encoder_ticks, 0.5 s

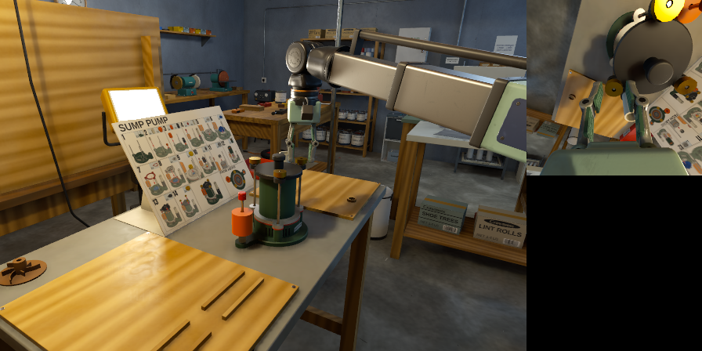R joints 21 100 130 130 0 -100 -143, 710 -258 183, 0 0 -100, 85 52 0, 37. Torso joints 666. Base. Camera 372 487 406, 49 -81 -32, -86 -52 2
2290,3185,130,130,2046,912,422,37,666,0,0,2048

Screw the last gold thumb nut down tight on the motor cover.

2290,3185,130,130,2047,912,422,0,666,0,0,2048
